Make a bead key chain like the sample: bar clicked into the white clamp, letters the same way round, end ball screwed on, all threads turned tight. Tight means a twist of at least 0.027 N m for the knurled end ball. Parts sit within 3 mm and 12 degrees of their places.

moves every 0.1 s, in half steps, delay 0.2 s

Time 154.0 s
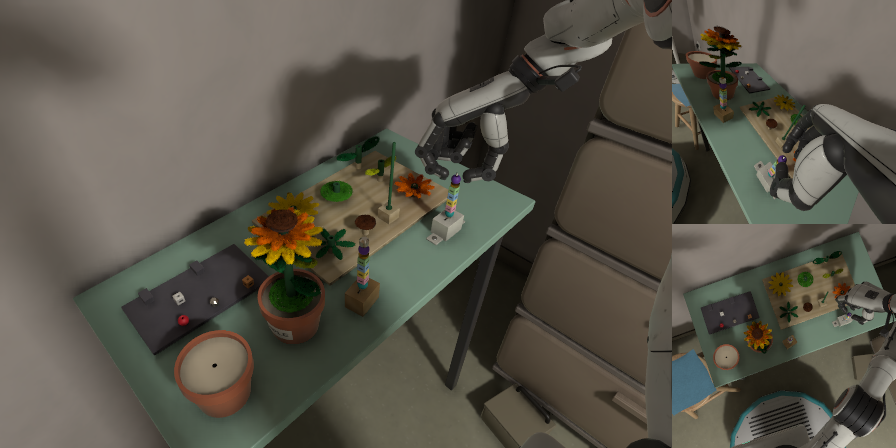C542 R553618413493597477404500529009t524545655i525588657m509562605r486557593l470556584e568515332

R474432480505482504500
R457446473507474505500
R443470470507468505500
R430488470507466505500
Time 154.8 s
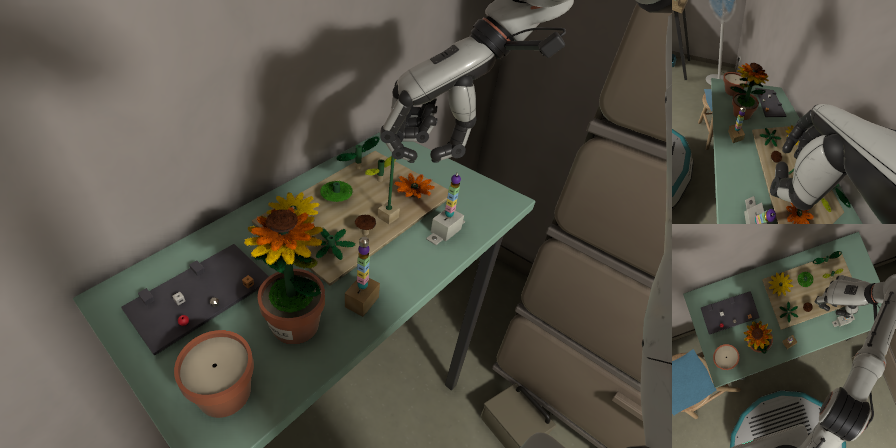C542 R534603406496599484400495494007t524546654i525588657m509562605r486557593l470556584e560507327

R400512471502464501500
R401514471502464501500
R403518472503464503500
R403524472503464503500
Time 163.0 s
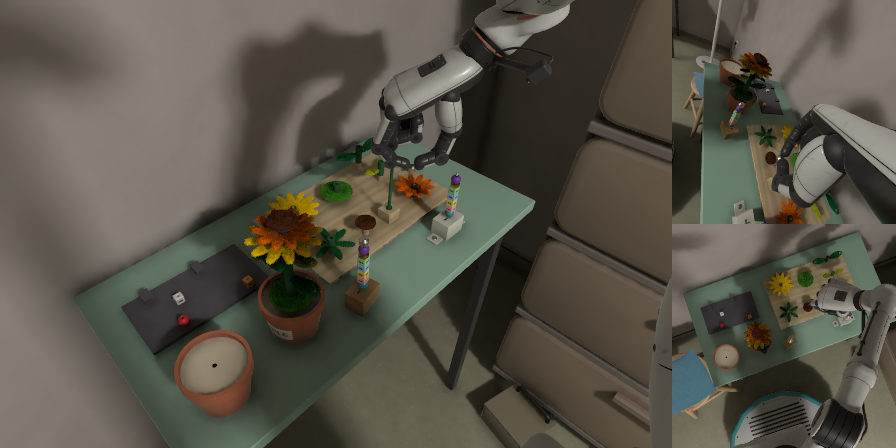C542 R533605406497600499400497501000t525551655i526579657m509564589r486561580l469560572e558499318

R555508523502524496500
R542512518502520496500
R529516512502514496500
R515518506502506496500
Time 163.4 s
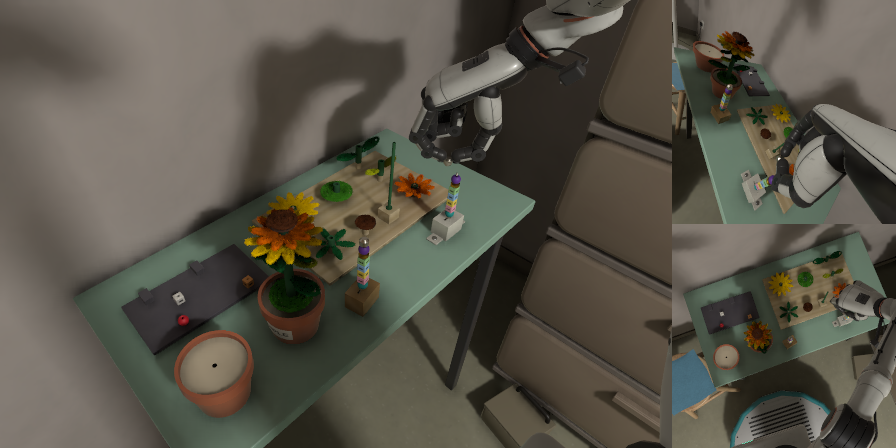C542 R549606412498600499403498523000t525551655i526579657m509564589r486561580l469560572e564499318

R504516502
R499508497
hold
hold
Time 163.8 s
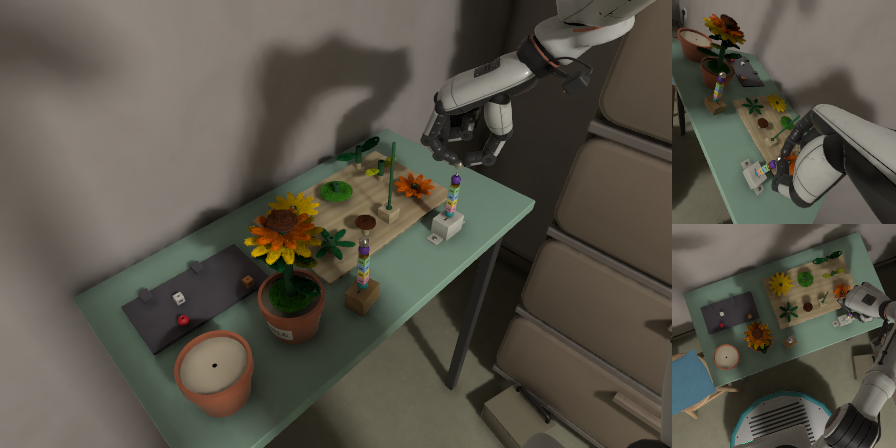C542 R553610414499600500404500529000t525551655i526579657m509564589r486561580l469560572e565501319

hold
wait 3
R497498497
hold
hold
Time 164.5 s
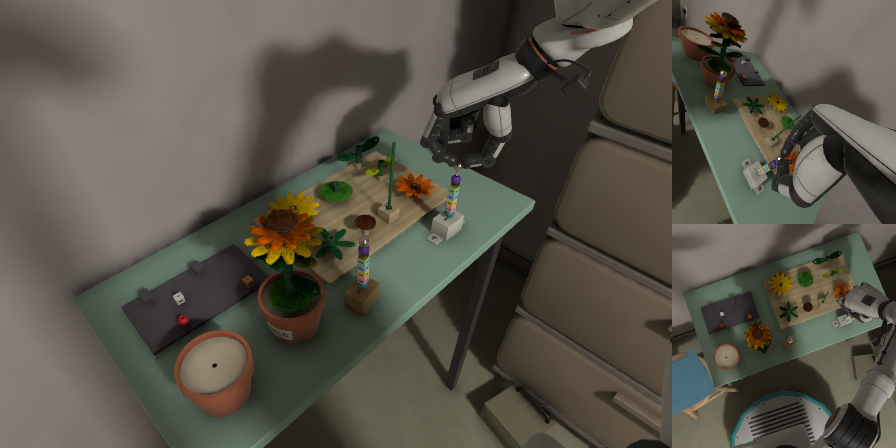C542 R553611414500600500404500529000t525551655i526579657m509564589r486561580l469560572e565501319

hold
R500500500
R500504500
R500506500
R499504502
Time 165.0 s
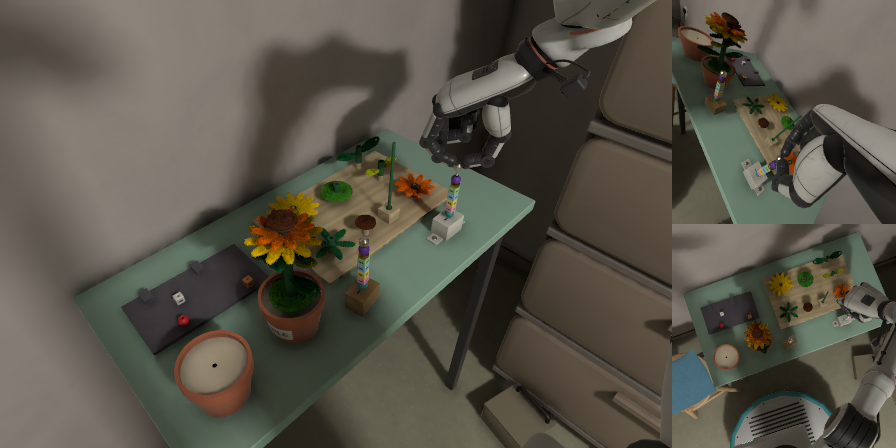C542 R553611414500600500404500529000t525551655i526579657m509564589r486561580l469560572e565501319

R499502502
R498502499
R499502497
R500502496
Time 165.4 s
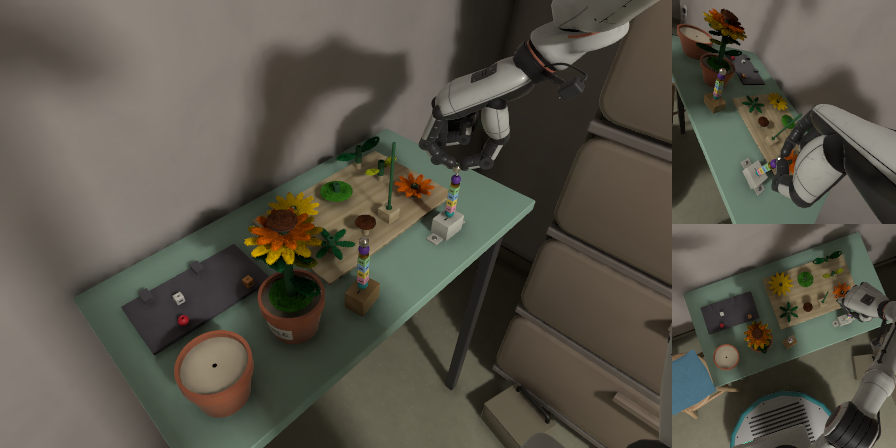C542 R553612415500600500404500529000t525551655i526579657m509564589r486561580l469560572e565501320

hold
R501502498
R501504498
R499498497
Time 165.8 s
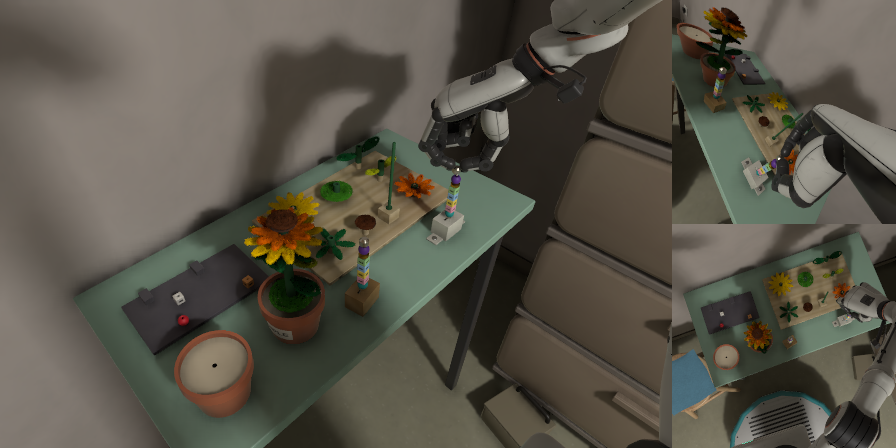C542 R553613414500600500404500529000t525551655i526579657m509564589r486561580l469560572e565502320

hold
hold
hold
hold
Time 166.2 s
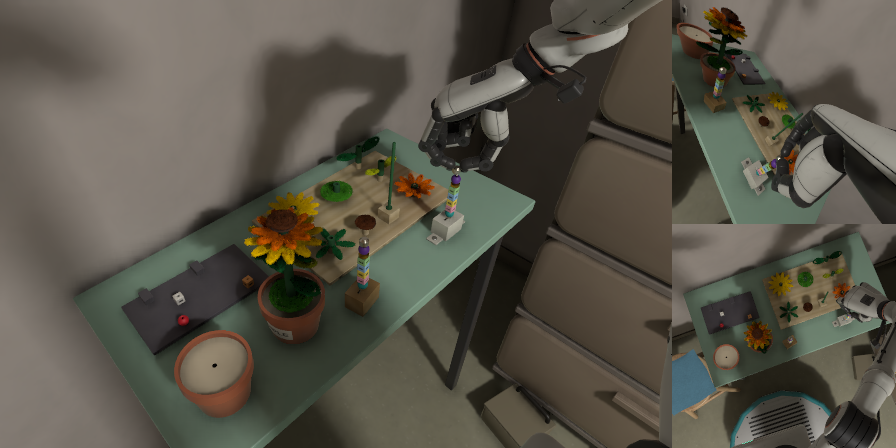C542 R553613414500600500404500529000t525551655i526579657m509564589r486561580l469560572e565502320

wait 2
R500498500
R499500502
R500500500
R500500496
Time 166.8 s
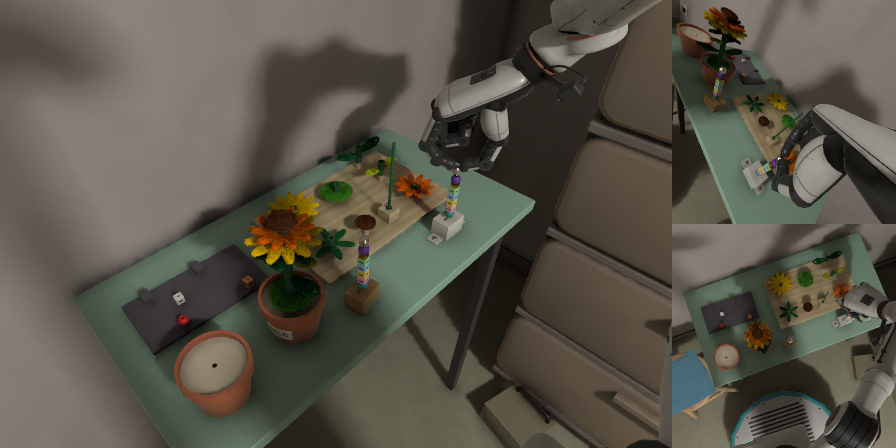C542 R553613415500600500404500529000t525551655i526579657m509564589r486561580l469560572e565502320

hold
R500500496
R500500494
R502500494
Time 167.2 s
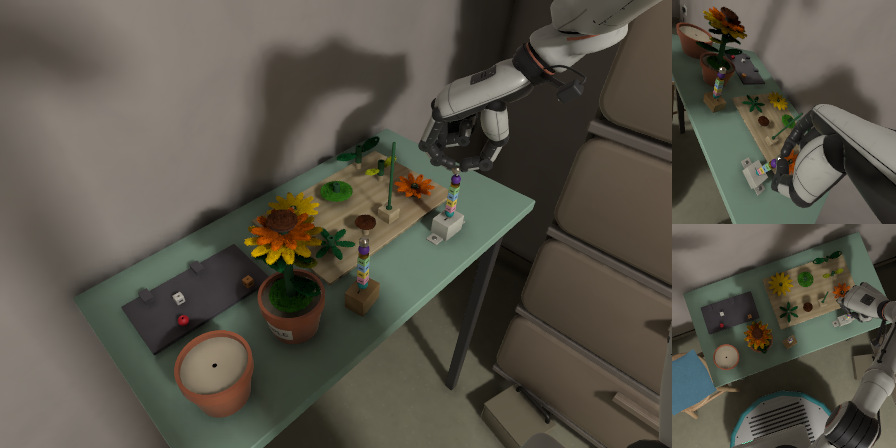C542 R553613415500600500404500529000t525552654i526579657m509564589r486561580l469560572e565502320

hold
R503498499
R503500499
R502500501
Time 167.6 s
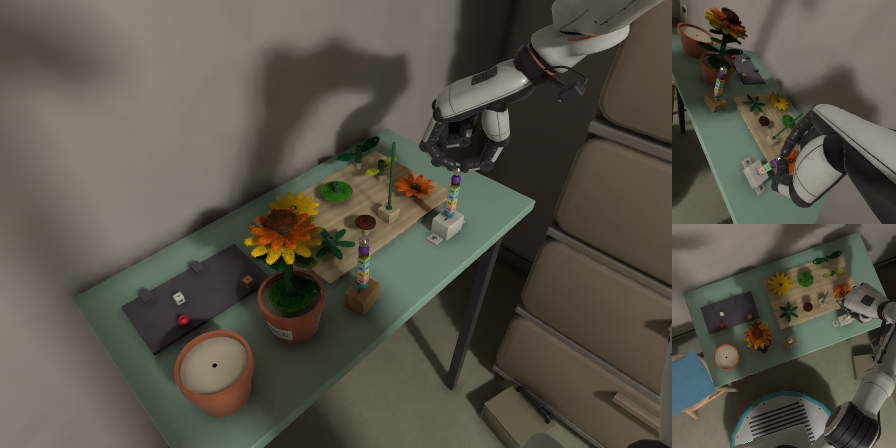C542 R553613414500600500404500529000t525552655i526579657m509564589r486561580l469560572e565502320

hold
R499498502
R497498501
hold
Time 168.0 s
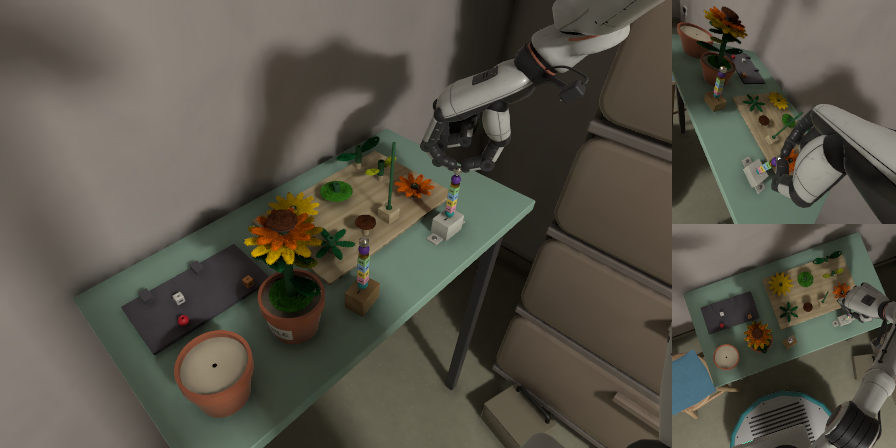C542 R553613415500600500404500529000t525552655i526579657m509564589r486561580l469560572e565502320

R497500497
R497500497
R497500497
R498500495
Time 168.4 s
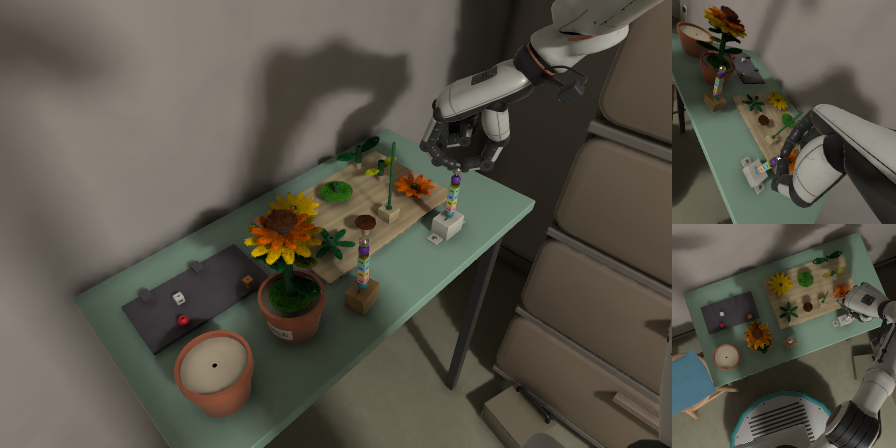C542 R553613415500600500404500529000t525552655i526578657m509564589r486561580l469560572e565502321

hold
hold
R499498497
hold
R498496495
R498494495
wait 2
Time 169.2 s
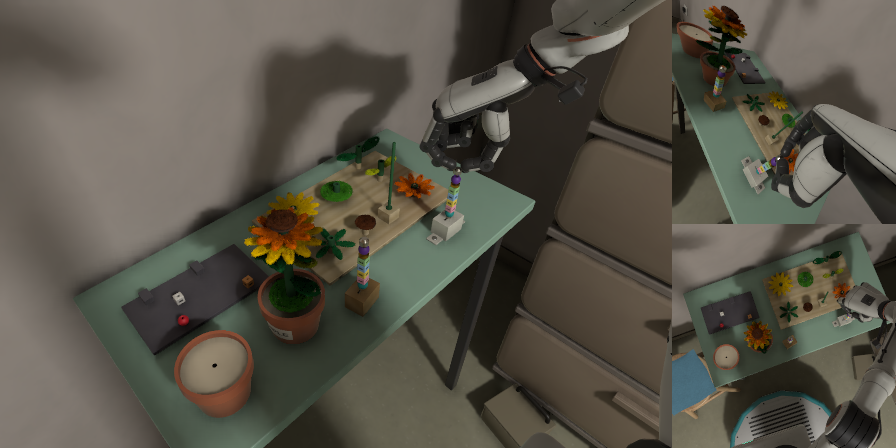C542 R553613415500600500404500529000t525552655i526579657m509564589r486561580l469560572e565502321

R499498497
hold
hold
hold
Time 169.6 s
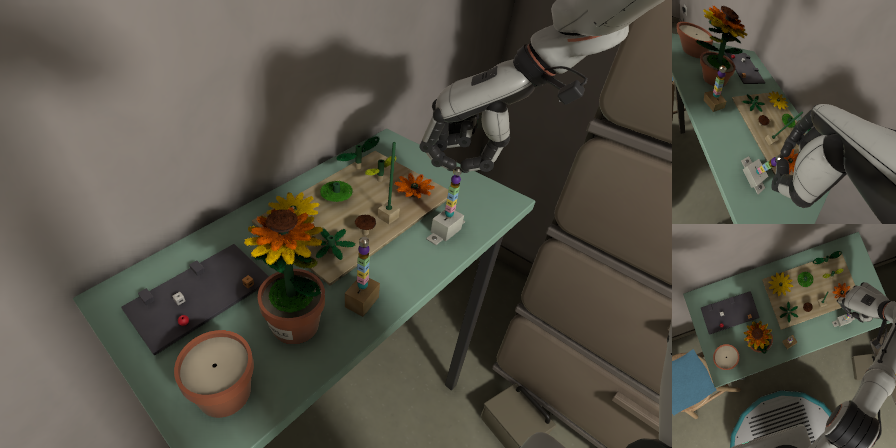C542 R553613415500600500404500529000t525551655i526579657m509564589r486561580l469560572e565502321

R499498497
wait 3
Rt500505497i500496498
Rt500501499i500499499
Rt500499500i500501500
Rt500498500i500502500
Rt500498500i500503500
Rt500497500i500504500m500500501r500500501l500500501
Rt500497500i499506500m500499507r500500504l499500504
Rt500498500i499504500m500497510r500499506l500497507
Rm500498511r500497508l502496508
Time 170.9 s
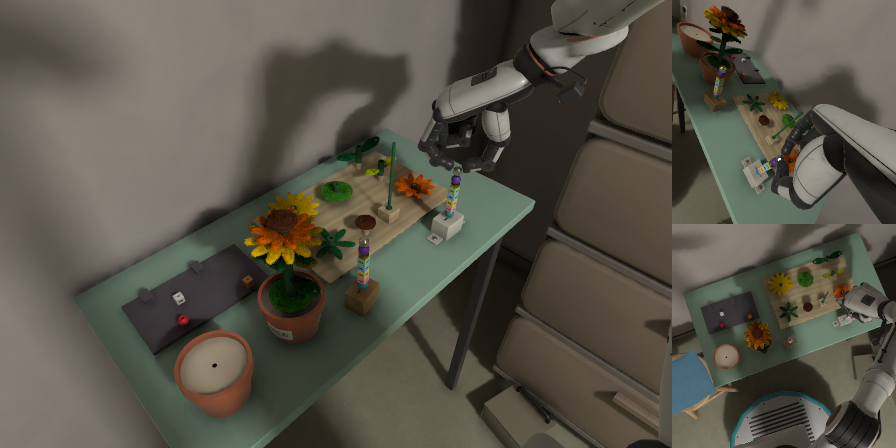C542 R553613415500600500404500529003t525548655i526583657m509564590r486561580l468560573e565502321

Rm499500508r500498504l502498506
Rt500501500r500500503l501500502
R500500496t500501500m500501503r500500503l500500503
R500504496
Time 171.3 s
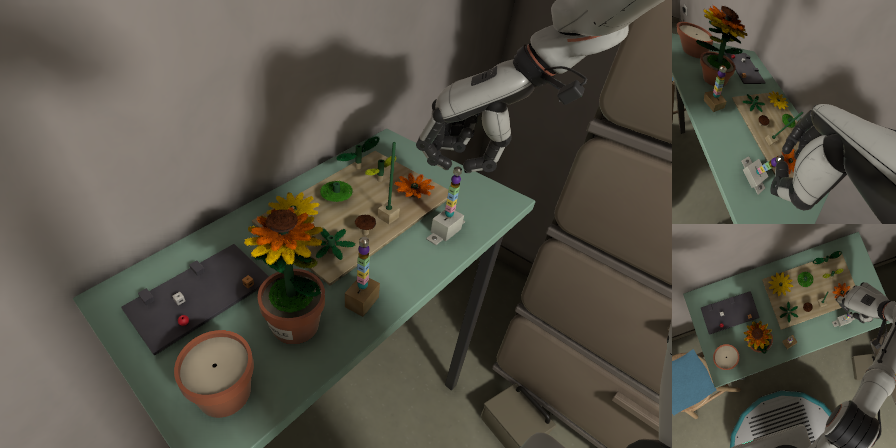C542 R553613415500600500404500529005t524547655i525586657m509561603r486559588l469556582e565502321

R500506496m500500502r500500503
R500506496r500499502l501500501
R500504496
Rr500499501
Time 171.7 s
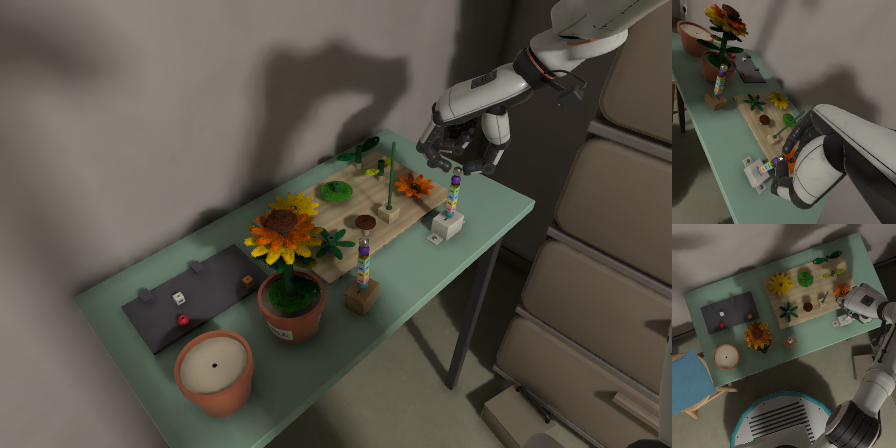C542 R553615414500600500404500529005t524548655i525586657m509562605r486559592l469556584e565502321

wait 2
Rt500503500i501496500
Rt500505500i501495500
Ri501494500
Rt500499500i500494500
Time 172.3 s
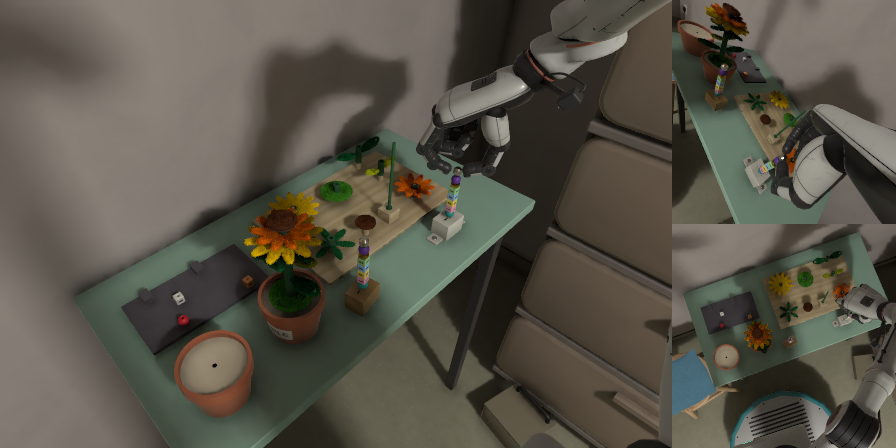C542 R553615414500600500404500529004t525548655i525585657m509561605r486557593l470556585e566502321

Rt500501499i500498499l500500499
Rt500504497i500497497m500500497r500500497l500500497
Rt501507497i501496496m500499495r500500496l501500496
Rm500500495r500500496l501501496
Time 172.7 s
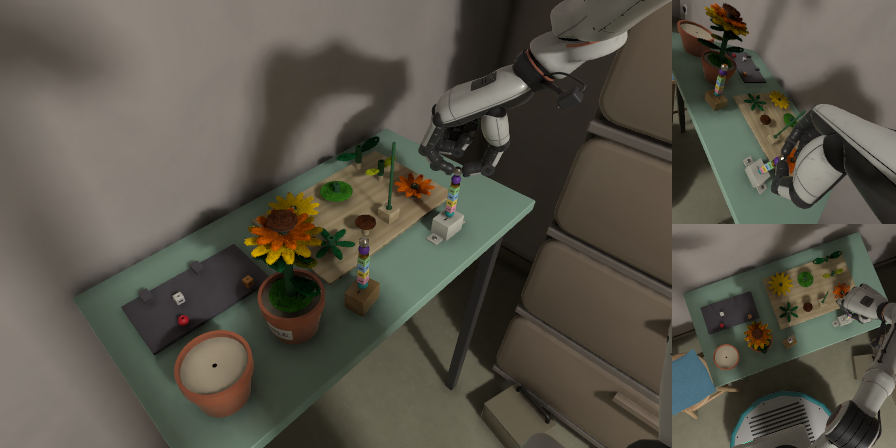C542 R553615414500600500404500529001t524549655i526581657m509562605r486557593l470556584e565502321

Rt501506498i501495498m500500495r500500496l501501496
Rm500500495r500500496l501501497
Rm500500496r500501496l500501497
Rm500500496r500501496l500501497
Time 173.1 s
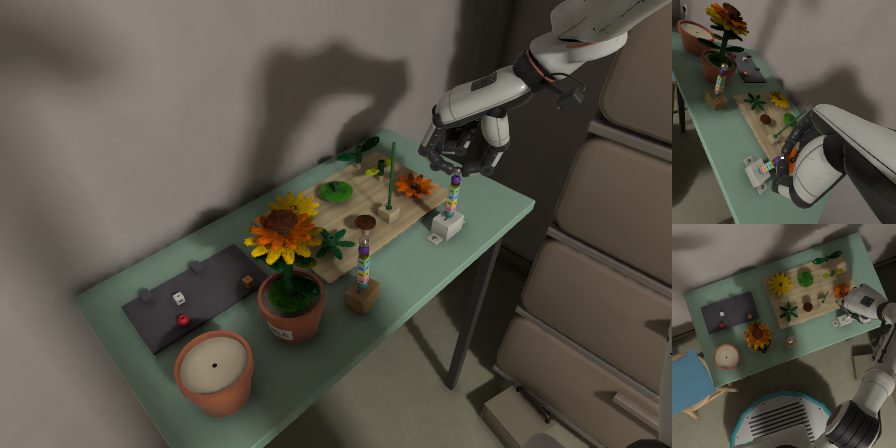C542 R553615414500600500404500529000t524550654i526581656m509562598r486557587l470557579e566502321

Rm500500496r499501496l500501497
Rm500500496r499501496l500501497
hold
Rm500502498r500502498l500501498
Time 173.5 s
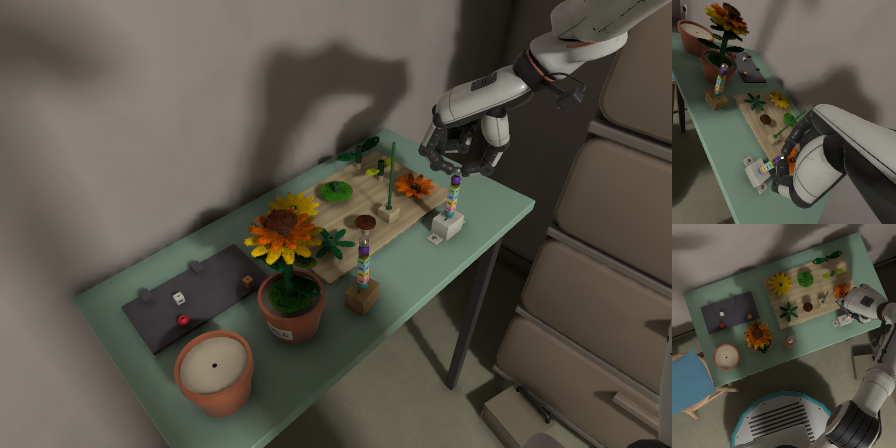C542 R553615414500600500404500529000t524550654i526581657m509561593r486558582l470558575e566502321

hold
hold
Rm500501499r499502499
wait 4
Rm500500501r500500501l500500501
Rt500498500i500502500m500500503r500499502l500499502
Rt499495500i500505500m500499504r500499503l501499503
Rt496496500i504504500m500499504r500499503
